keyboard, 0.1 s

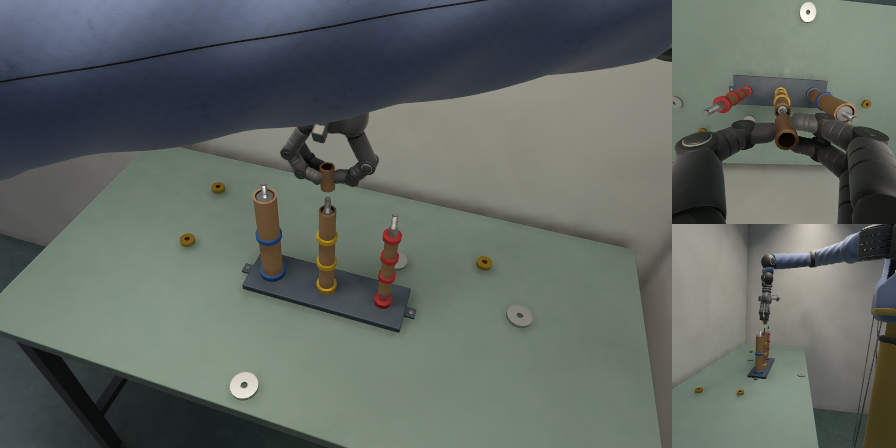R -2 542 649, -4 100 1, -95 -4 31, 14, tips 0 -20 158, 15 16 160, -15 17 160. Base. Camera 859, 2 71 71, 100 -2 0

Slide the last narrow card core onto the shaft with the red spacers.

> d23 f1 s6 x14
